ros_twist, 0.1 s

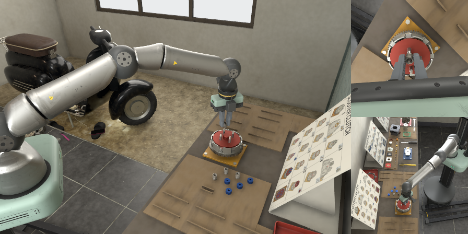R 750 41 906, 0 0 -100, 100 -8 0, 16. Base. Camera 289 -692 1506, 28 78 -56, 94 -35 -3

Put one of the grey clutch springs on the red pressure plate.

twist: {linear: {x: -0.001, y: 0.000, z: -0.030}, angular: {x: 0.00, y: 0.00, z: 0.00}}
gripper: {position: 0.010}
cmd_vel: {linear: {x: 0.000, y: 0.000}, angular: {z: 0.00}}
